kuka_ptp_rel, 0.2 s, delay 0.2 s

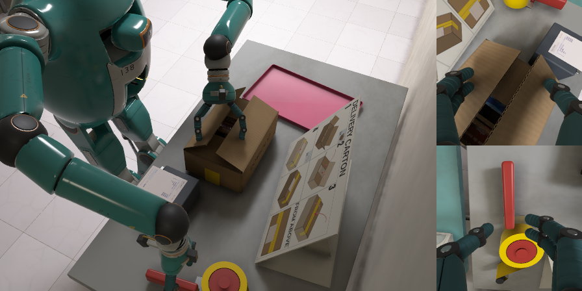R joints 87 70 -99 67 109 -67 -90, 531 -447 109, 0 1 -100, -17 99 1, 45, tips 0 -31 145, 12 30 146, -12 31 146. L joints 71 39 -67 111 -125 57 -62, 449 -67 147, 31 -56 -77, -87 -50 1, 101, tips 0 59 145, 12 -58 147, -12 -60 146. Torso joints 480. Base. Camera 765 -726 993, -28 57 -77, 90 44 0

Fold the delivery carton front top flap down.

R: PTP_REL {A1 -0.03, A2 -0.02, A3 0.03, A4 -0.15, A5 0.06, A6 -0.02, A7 -0.14}
R: GRIP(45.5)
L: PTP_REL {A1 -0.92, A2 -0.47, A3 -0.43, A4 -0.75, A5 -1.35, A6 -0.94, A7 -0.02}
L: GRIP(84.9)
